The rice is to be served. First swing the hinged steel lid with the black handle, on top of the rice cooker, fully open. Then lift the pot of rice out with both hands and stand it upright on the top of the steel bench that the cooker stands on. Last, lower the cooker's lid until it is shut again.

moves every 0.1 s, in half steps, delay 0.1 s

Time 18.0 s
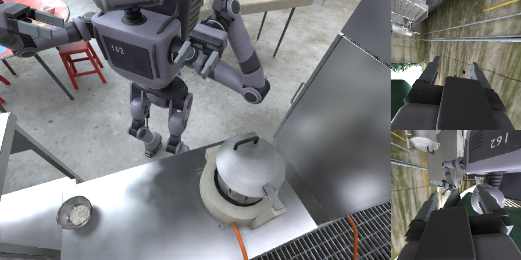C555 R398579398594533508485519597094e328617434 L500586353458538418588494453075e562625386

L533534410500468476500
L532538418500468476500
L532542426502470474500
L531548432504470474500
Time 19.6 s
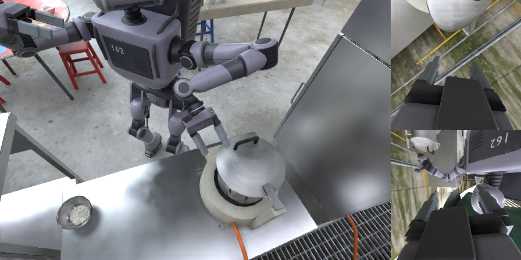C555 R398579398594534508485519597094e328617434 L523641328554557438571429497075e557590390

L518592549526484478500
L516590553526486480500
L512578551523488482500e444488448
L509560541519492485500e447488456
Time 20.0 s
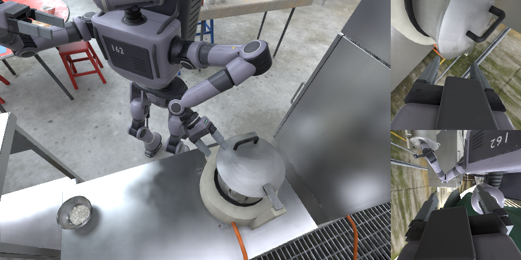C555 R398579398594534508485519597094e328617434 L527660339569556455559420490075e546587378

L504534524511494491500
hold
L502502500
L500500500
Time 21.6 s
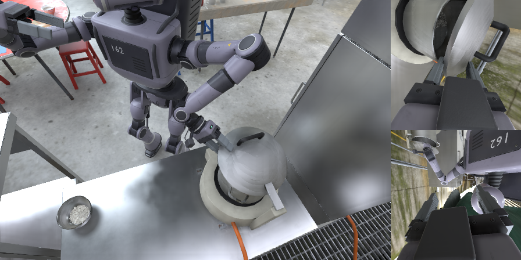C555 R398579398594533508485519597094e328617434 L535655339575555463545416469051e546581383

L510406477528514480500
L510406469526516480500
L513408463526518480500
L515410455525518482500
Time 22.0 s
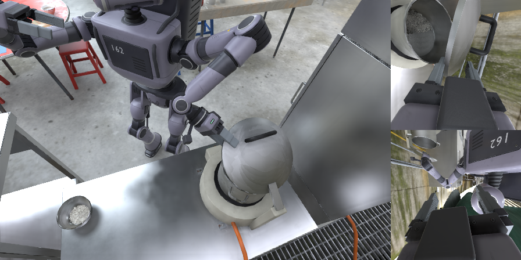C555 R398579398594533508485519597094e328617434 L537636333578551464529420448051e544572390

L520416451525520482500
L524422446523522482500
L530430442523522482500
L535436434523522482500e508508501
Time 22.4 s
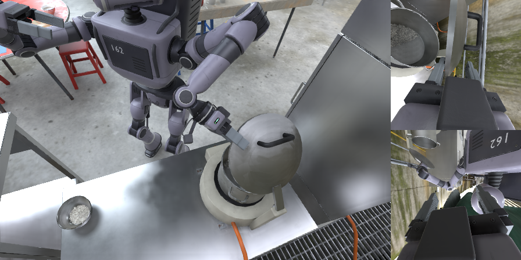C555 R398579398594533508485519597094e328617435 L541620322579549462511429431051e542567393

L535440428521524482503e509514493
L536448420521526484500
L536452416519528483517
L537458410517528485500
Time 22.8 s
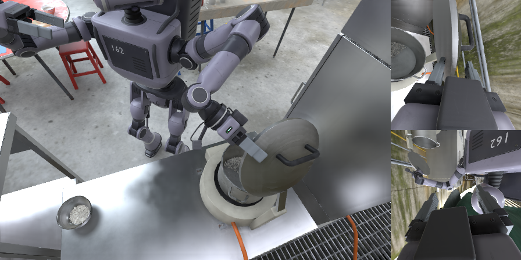C555 R398579398594533508485519597094e328617434 L548609306577546456490440420050e542569391

L537464402513528487530
L535474404511528489500
L534486416507524490500
L533496430505522492500
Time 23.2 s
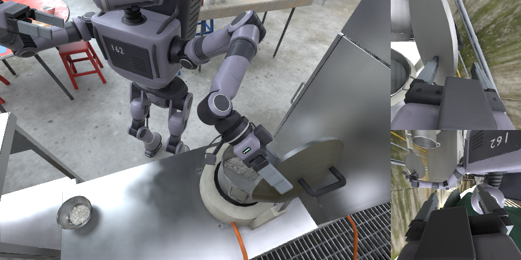C555 R398579398594533508485519597094e328617434 L556603287572545447471449419081e539571385

L534506440502518494500
L534514450502516496500
L531518458500514498500
L524514472500510498500
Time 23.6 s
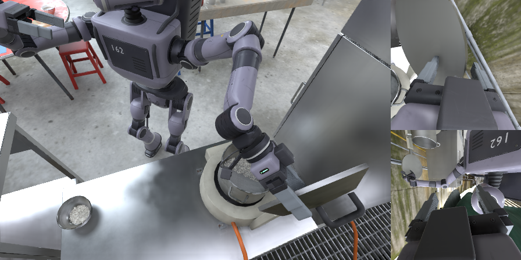C555 R398579398594533508485519597094e328617434 L562604276567543439460452422080e539576380

hold
hold
hold
R519512493496504498473 L489494507
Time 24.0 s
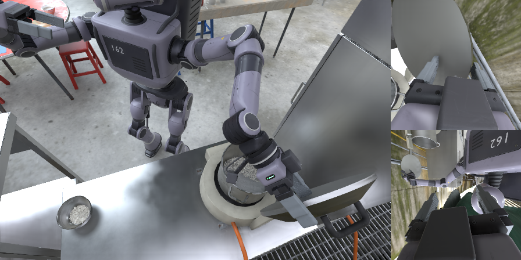C555 R398579398594533508485519597094e328617434 L563605275566543438459452422080e539577380

R539526487488510493460 L476484520498502500504
R562542479483516491460 L459472535
R578554474477522488460 L450468548500500502474
R586560470475522488500 L457480563499496508500e521482542
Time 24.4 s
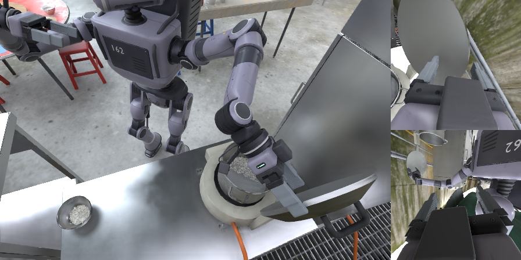C555 R410587394596528494497531595074e328625435 L556600282565543437458452423084e541572385

R588564470473520490463 L470496578497492516460
R590564471471520492500 L483512591496490524460
R586564472469518492500 L493524596498490528460
R586566470466514493500 L497534598502488530481
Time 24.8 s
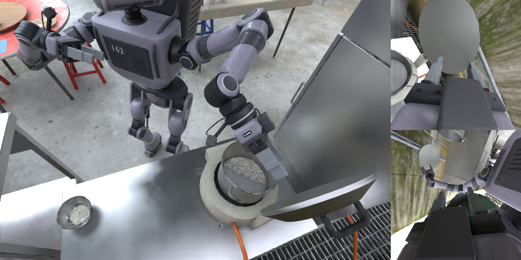C555 R429600387595518475513549586037e331635434 L552601300561551440470444422044e551573397

R586568470466512497500 L501540598504488528500
R586570470466510499500 L503544598508488527500
R584568474464510501500 L505546597512488525500
R582572472462508503500 L505550597516488523500
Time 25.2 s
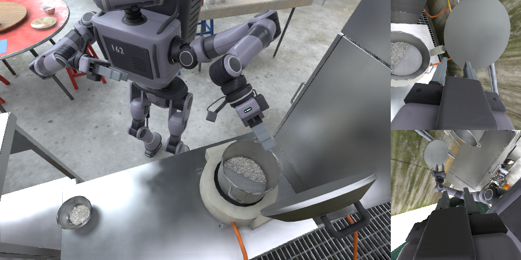C555 R447615380593510464519569569037e339643429 L552610320555565447487444418042e561579410

R582572472462504505500 L507556595521488520500
R578572472463504509500 L511560593525490518500
R574570473463502511500 L515562589529492516500
R570570473463500513500 L516562581531494512500
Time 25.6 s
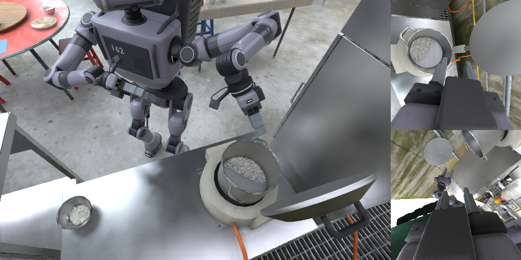C555 R464629375592505460516587547037e352653424 L554622340548579462499457410042e566583422

R568570473465500515500 L516562575533496510500
R562566475465500515500 L517560565535498509500
R558564478465498517500 L520558560536498507500
R554562478467496518500 L518554549534500505500
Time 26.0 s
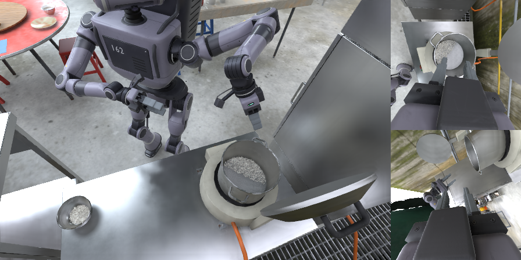C555 R477643369591504460505597523037e362655421 L558635354544588484503480402042e566584428

R550556480469496518500 L517548543530500502500
R539544483475498516500 L514536533524500502500
R527530490483498511500 L510524523518500501500
R512518495492500505500 L505512510510500501500
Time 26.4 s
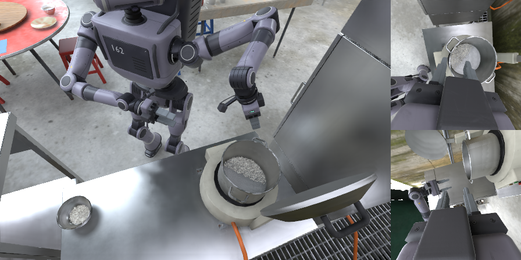C555 R486653366592507461494600505037e370653417 L561643361543590500502498400042e566584427

hold
L500500500
R500498500
L500502500
R500508500e498500496 L500508500e500506500
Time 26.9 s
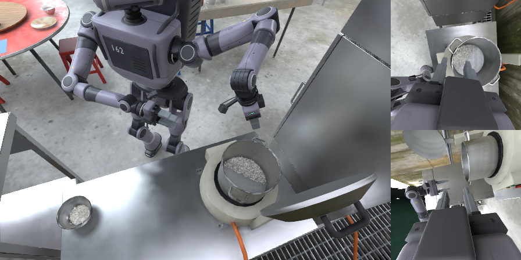C555 R486654366592507461493600503037e370654417 L562643362543590501503500400042e566584427

R500522500e498514496 L500520500e498520500
R500538500e500534498 L500536500e500536500
R500548500e500546502 L500548500e500544498
R500554500e502548502 L500556500e500544496
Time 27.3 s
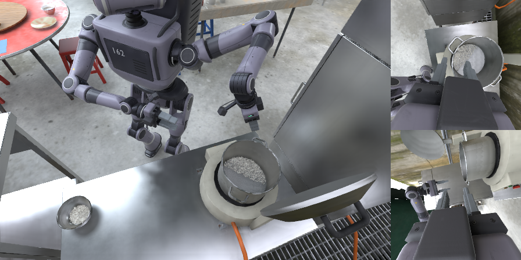C555 R486659366592507460494600503037e370660417 L562649362543590501503500400042e566590427

R500550500e500544502 L500550500e500542498
R500540500e500540500 L500540500e500540500
R500536500e500538500 L500536500e500540500
R500536500e500538500 L500536500e500540500
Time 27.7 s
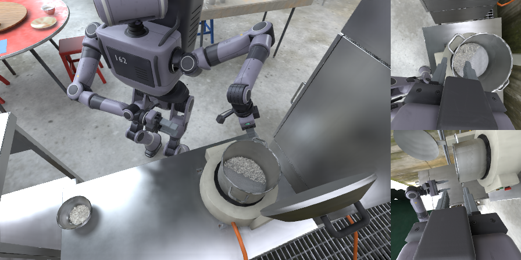C555 R486670366592507460494600503037e370669417 L561659362543590501502500400042e566599427

R500538500e500538500 L500538500e500540500
R500538500e500540500 L500538500e500538500
R500538500e500538500 L500538500e500538500
R500532500e500536498 L500532500e498538500
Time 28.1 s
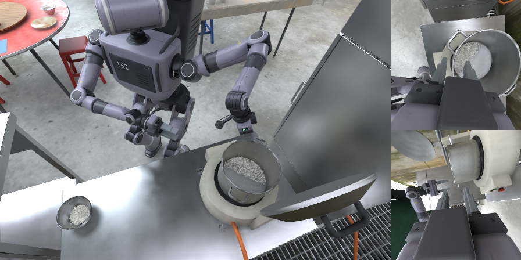C555 R486678366592507460494600503037e370677417 L561668362543590501503500400042e566607427

R500518500e498526496 L500518500e498530502
Re500512498
hold
hold
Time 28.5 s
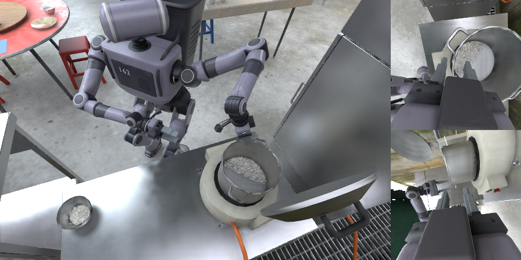C555 R486681366592507460494600503037e370680417 L562671362543590501503500400042e566611427

hold
L500504500
L502516500
L504530500
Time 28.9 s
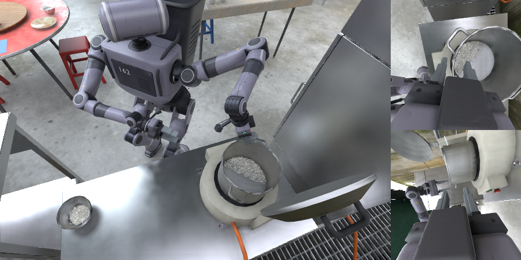C555 R486681366592507460494600503037e370680417 L562671362543590501503500400042e566611427

L508540501500502500500
L510544501500502500497
L508548501
L508546501
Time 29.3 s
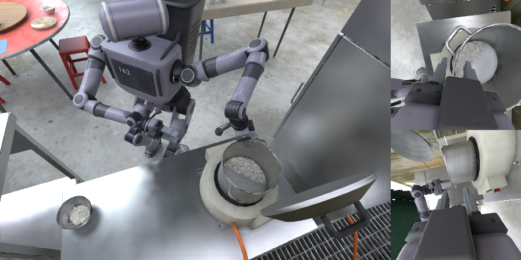C555 R486681366592507460494600503037e370680417 L563680362543590501502500400041e567612426

L508544501
L506534502500502498500
L504520500
L502508500500500500500
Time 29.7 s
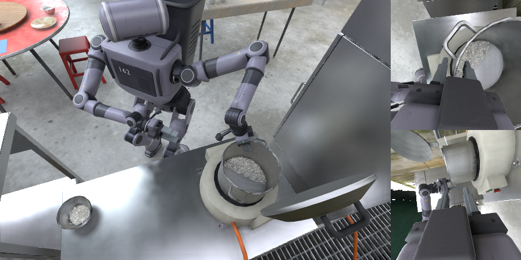C555 R486681366592507460494600503037e370680417 L565688362543590501501500400039e567613424

hold
L500500500500500500461
hold
hold
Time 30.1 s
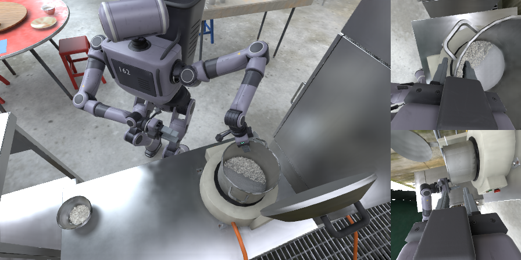C555 R486681366592507460494600503037e370680417 L565689362543590501501500400039e567613424

hold
hold
hold
hold
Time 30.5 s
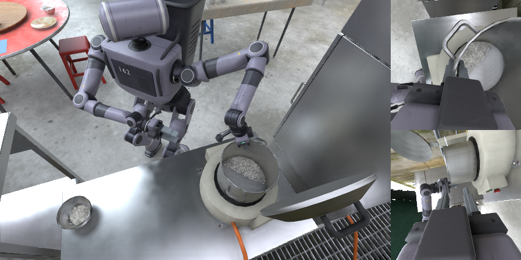C555 R486681366592507460494600503037e370680417 L565689362543590500501500400011e567613424

hold
hold
L500500502502508500500
L500500504502516500500
L500500506502522500500
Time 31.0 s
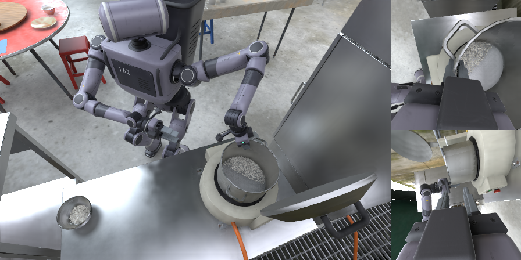C555 R486681366592507460494600503037e370680417 L565689362543590499499500400011e567613426

L502500506502524500500
L502500504502524500500
L502500502502524498500
L502500502502524498500
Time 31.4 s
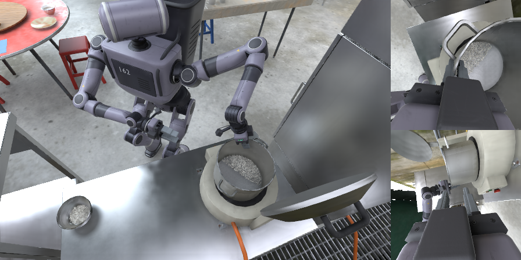C555 R486681366592507460494600503037e370680417 L565689363542590491482499402011e566611431

L502500500502524498500
L500500500502526498500
L500500500502526498500
L500500500502524498500e499504518
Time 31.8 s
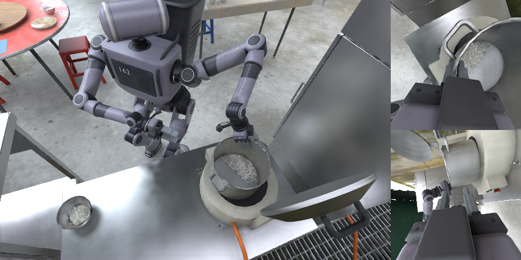C555 R486681366592507460494600503037e370680417 L565689363540590484464499407011e565611435

L500500498502524498500
L500500496502524498500
L498500494502524498500
L498500494502524498500
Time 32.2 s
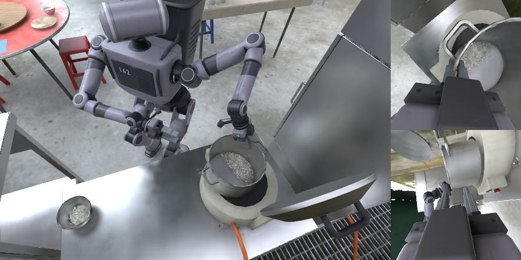C555 R486681366592507460494600503037e370680417 L565689362536590478449499414011e565612439

L498500494502524498500
L496500494500524498500
L497500492502524498500
L495500492502524498500
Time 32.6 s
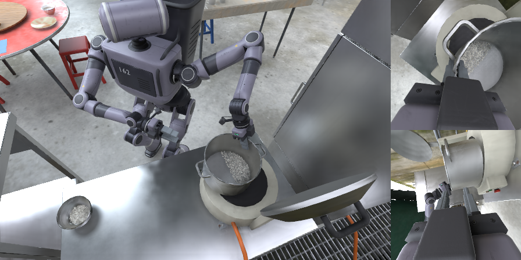C555 R486681366592507460494600503037e370680417 L564689361532591472435499424011e565612441

L495500492500524498500
L493500489500524498500
L493500489500524496500
L493500487500524498500
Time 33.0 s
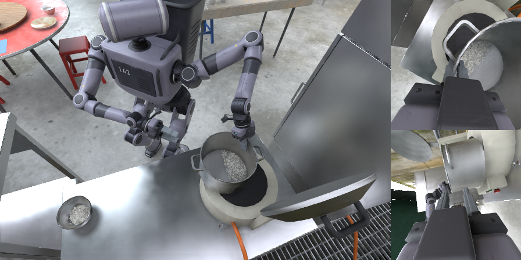C555 R486681366592507460494600503037e370680417 L563689358526590467423499437011e565613442

L491502489502524498500
L491500487500524498500
L487502487500524498500
L489502485500524498500
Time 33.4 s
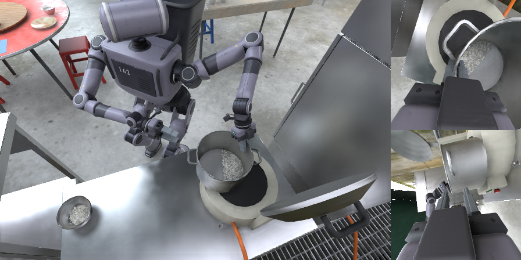C555 R486681366592507460494600503037e370680417 L561689356520590462412499452011e566614443

L487502485500524498500
L485502485502524498500
L487502485500522498500
L483502485500524498500
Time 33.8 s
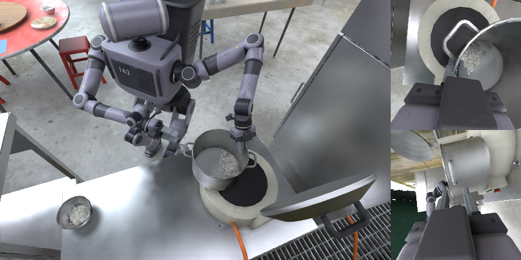C555 R486681366592507460494600503037e370680417 L559688353514590459405500468011e566615442

L481504487502524500500
L485504485500520498500
L487504489500516500500
L488504493502510500500
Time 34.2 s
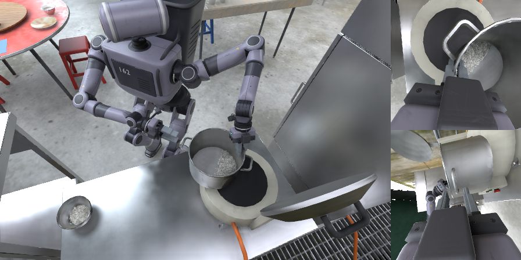C555 R486681366592507460494600503037e370680417 L556688350508590457401500484011e567617440

hold
hold
hold
hold
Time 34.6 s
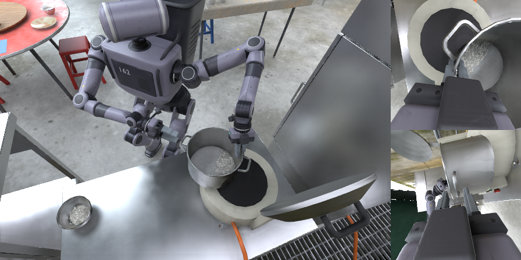C555 R486681366592507460494600503037e370680417 L555688349506590457401500487011e568617440

hold
R511502493500496500500
R521504486500492502500
R529504482
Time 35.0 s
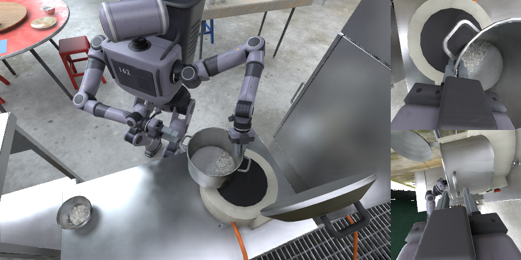C555 R488681365592507462494600503037e372675414 L555688349506590457401500487011e568617440

R533506484500496500500
R533504486
R527502488
R517502493
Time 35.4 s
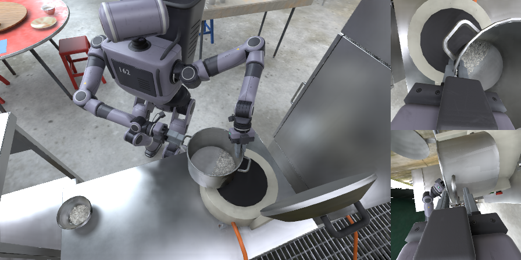C555 R495682362593507465493600503037e379670411 L555688349506590457401500487011e568617440

hold
hold
R500500500500500500464
hold
hold
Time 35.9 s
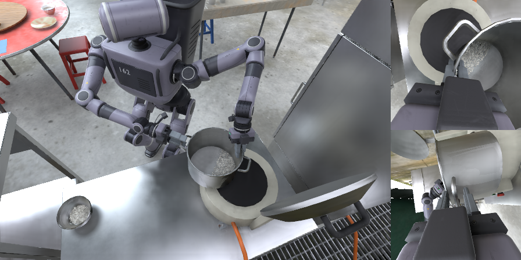C555 R496682361593507465493600503037e380670410 L555688349506590457401500487011e568617440

hold
hold
hold
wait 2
R498480500 L496482498e504506506
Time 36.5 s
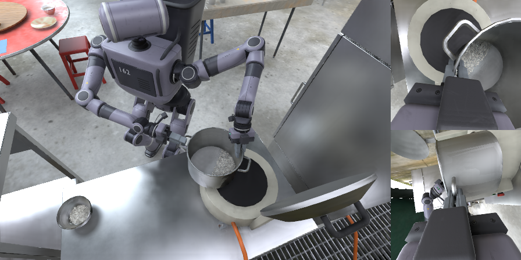C555 R496682361593507465493600503010e380670411 L555688349506590457401500487011e568617440

R494458498 L492460495500500500500e500502506
R484434495498502500500 L483436491498502500500e498494502
R472430494496504500500 L471430486498502500500
R449450484496508500500 L444448470498506500500
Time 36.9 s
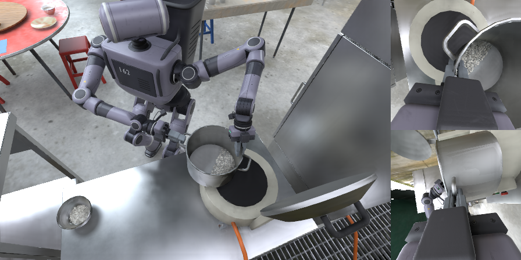C555 R493673361593508464493600504010e375665409 L552680348505591459401500488011e568617439

R428474475496510500500 L421470456498510500500
R412492469498510500500 L406490449498510500500
R410500471498512500500 L400502446498512502500
R412512475498512500500 L400514448498512502500
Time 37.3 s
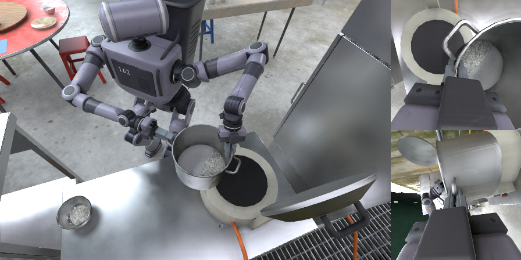C555 R478669355590509457493600504010e362664413 L535675339503591458400500494011e569618422

R412522475498512498500 L401522453498512500500
R415532478498512498500 L405532457498512500500
R419542482498512500500 L407544459498512500500
R431556485498510500500 L420558466498510502500
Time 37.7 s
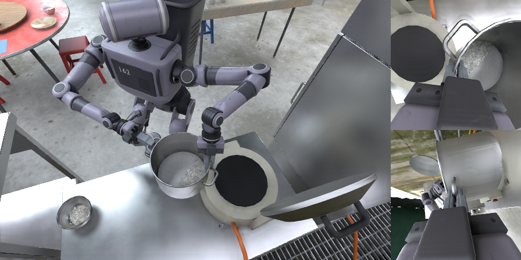C555 R459675351586508449493600505010e350667419 L515682329499591458400501504011e568635398

R447568488498506500500 L438568473498508502500
R467580492498504500500 L461578483
R482584497 L479584490
R496586502 L492586497500502498500
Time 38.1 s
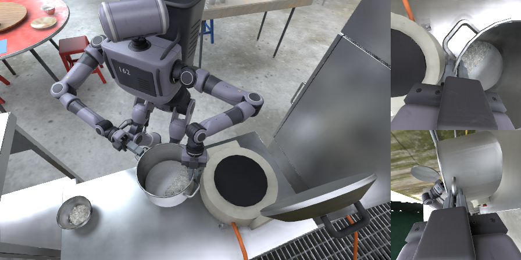C555 R448691348583508445493600505010e348673423 L503698324496590458400500508011e564652389

R500582502 L498582500
R502566502498500500500 L502564502
R502546502 L502544502
R502532502 L502530502
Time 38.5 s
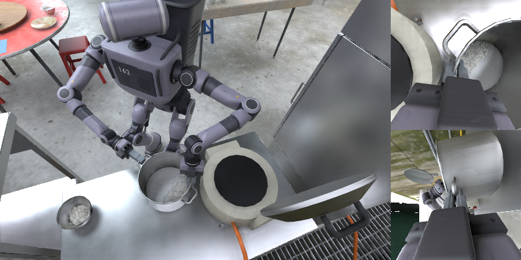C555 R448707348583508445494600505010e351679424 L502714324496591458400499509011e563656389

R502526502 L500526502
R502514500 L500512500
R500508502
L500502502498498496500
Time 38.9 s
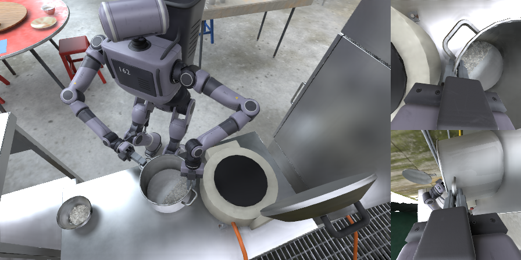C555 R448710348583507445494600504010e353680424 L502718324495591458400499510011e563657389

hold
hold
R500510502500500502528 L500506502498498498531
hold
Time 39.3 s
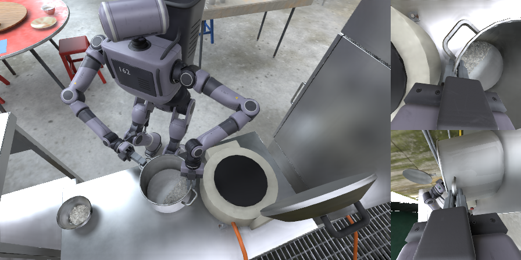C555 R448710348583507445494600504010e353681424 L502718324495591458400499510011e563657389

hold
hold
L500502502
R498500500
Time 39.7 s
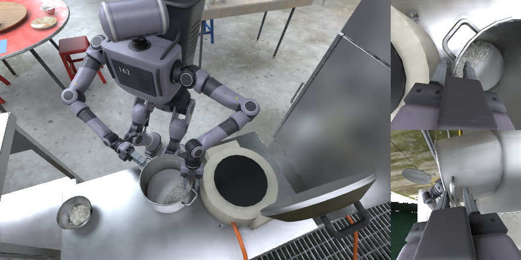C555 R448712348583507445494600504038e353681424 L502719324496591458400499509042e563658389

hold
hold
R492500505 L500480504
R481498513 L501456510
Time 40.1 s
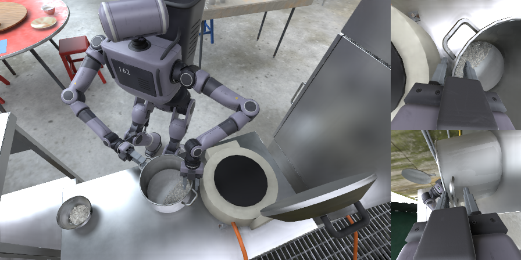C555 R448712348583507445494600504038e352681424 L502718324496590457400500509042e563657389

R468498520 L503432512
R460496525500500500503 L505420514500498502532
R456494529 L518412507495492508500
R454488531500500500509 L532410496491486515537e519400544
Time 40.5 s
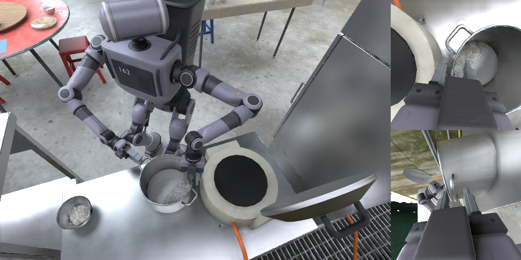C555 R441711353583508445493600504038e344680429 L503704327496590457400499507042e566645392

R451482534 L545410487489480519500
R449474536502500498515 L552408480486476521500
R451470536 L554408476485472519500
R451468536500500500505 L554408472483470517500
